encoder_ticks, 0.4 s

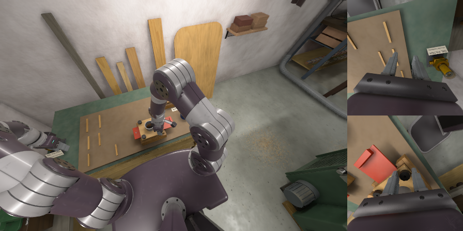R joints -24 14 34 114 2 17 -39, 333 -67 941, 0 1 -100, -87 49 0, 36. L joints 39 30 23 83 1 45 -61, 406 466 994, 0 -1 -100, 37 93 0, 40. Torso joints 756. Base. Camera 7 -24 1618, 50 -20 -84, -37 -93 0
1780,2211,2437,3346,2066,2240,1609,36,2491,2388,2306,2987,2055,2558,1356,40,756,0,0,2048

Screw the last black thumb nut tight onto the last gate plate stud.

1784,2205,2448,3339,2076,2242,976,36,2491,2388,2306,2987,2055,2558,1356,40,756,0,0,2048
